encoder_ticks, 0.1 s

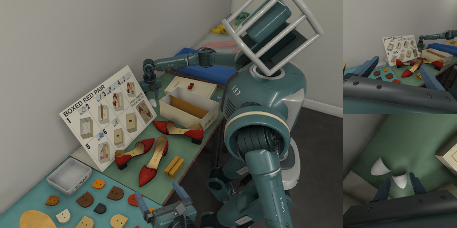R joints 65 41 -69 61 -107 84 66, 565 -340 29, 0 2 -100, -75 -66 -1, 51. L joints -29 30 60 120 126 -78 107, 305 381 264, 68 -73 -7, -73 -64 -24, 110. Torso joints 380. Base. Camera 140 797 924, 20 -74 -64, -97 -24 -3
2785,2510,1258,2739,828,3002,2799,51,1717,2389,2725,3415,3481,1156,3267,110,380,0,0,2048

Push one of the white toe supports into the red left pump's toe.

2772,2500,1253,2722,820,2980,2793,51,1716,2388,2725,3416,3482,1156,3267,110,380,0,0,2048
